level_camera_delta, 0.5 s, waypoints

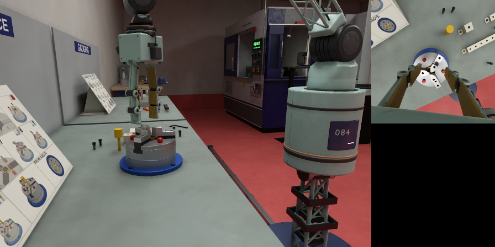R -132 146 792, 0 100 0, 45 0 89, 84. Camera 307, 0 22 98, 100 1 0

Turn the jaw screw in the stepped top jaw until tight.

R520502468499411500583
